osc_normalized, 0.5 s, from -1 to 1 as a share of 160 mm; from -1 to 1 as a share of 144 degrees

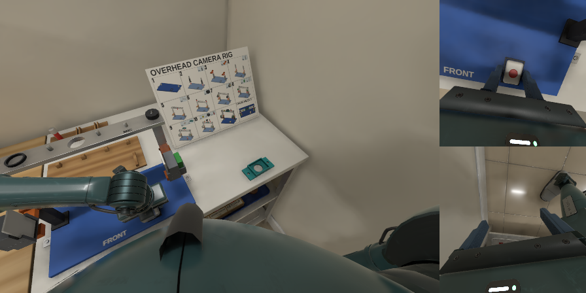R 137 -355 429, 0 -1 -100, -66 76 -1, 110. L 345 157 812, 24 10 -96, 36 -93 0, 44. Base. Head -9 49. Camera 106 -12 1326, 65 -10 -75, -15 -99 0

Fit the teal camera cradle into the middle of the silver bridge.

[0.000, 0.000, 0.000, 0.000, 0.000, 0.000, -1.00, -0.041, -0.019, 0.149, -0.001, 0.000, -0.011, 0.13, 0.000, 0.000, 0.000, 0.000, 0.000]
